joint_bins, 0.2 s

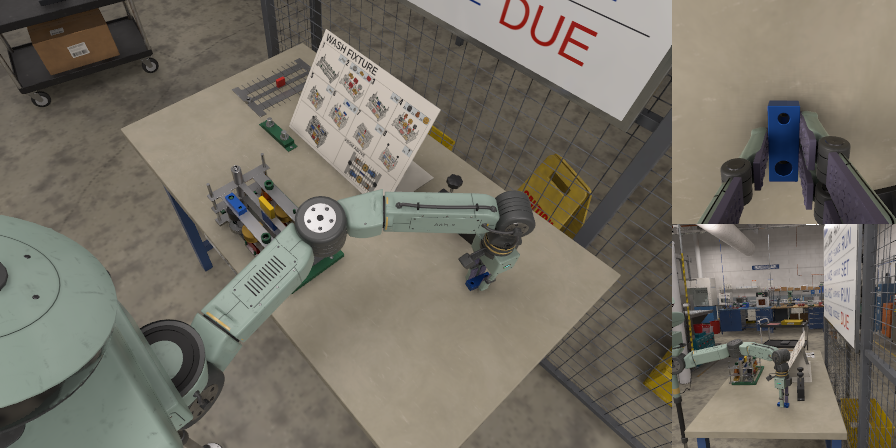R joints -15 101 96 58 -103 -91 -26, 866 -159 22, 0 0 -100, 27 96 0, 21. Torso joints 610. Base. Camera 281 -343 958, 37 45 -81, 77 -64 0

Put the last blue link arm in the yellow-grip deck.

117 137 124 141 122 123 133 26 128 128 128 128
